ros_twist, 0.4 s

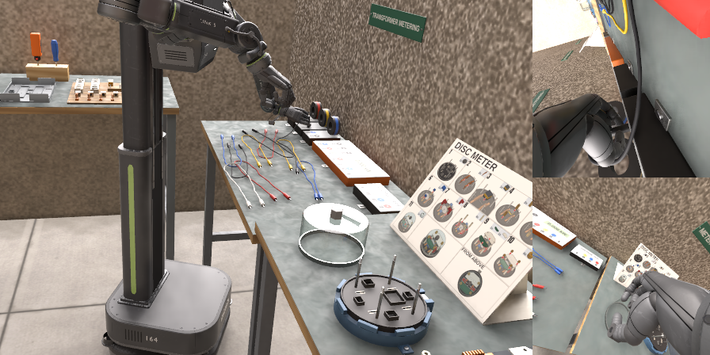R 391 -346 357, 1 0 -100, 99 17 1, 12, tips 14 22 91, 14 56 91, 5 37 63, -8 34 56, -18 33 50. L 445 537 47, 82 38 -43, -49 86 -16, 0, tips 9 -32 89, 15 -50 93, 6 -37 53, -9 -36 47, -18 -35 43. Base. Camera 536 -1634 731, -11 91 -40, 98 16 8

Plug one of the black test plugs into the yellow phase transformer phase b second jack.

right_twist: {linear: {x: 0.003, y: 0.004, z: 0.000}, angular: {x: 0.00, y: 0.00, z: 0.00}}
right_gripper: {position: 0.012}
right_thumb: {thumb_x: 0.000, thumb_y: 0.000, thumb_z: 0.000}
right_index: {index_x: 0.000, index_y: 0.000, index_z: 0.000}
right_middle: {middle_x: 0.000, middle_y: 0.000, middle_z: 0.000}
right_ring: {ring_x: 0.000, ring_y: 0.000, ring_z: 0.000}
right_little: {little_x: 0.000, little_y: 0.000, little_z: 0.000}
left_twist: {linear: {x: 0.001, y: 0.001, z: 0.009}, angular: {x: 0.16, y: 0.01, z: 0.00}}
left_gripper: {position: 0.000}
left_thumb: {thumb_x: 0.000, thumb_y: 0.000, thumb_z: 0.000}
left_index: {index_x: 0.000, index_y: 0.000, index_z: 0.000}
left_middle: {middle_x: 0.000, middle_y: 0.000, middle_z: 0.000}
left_ring: {ring_x: 0.000, ring_y: 0.000, ring_z: 0.000}
left_little: {little_x: 0.000, little_y: 0.000, little_z: 0.000}
cmd_vel: {linear: {x: 0.000, y: 0.000}, angular: {z: 0.000}}
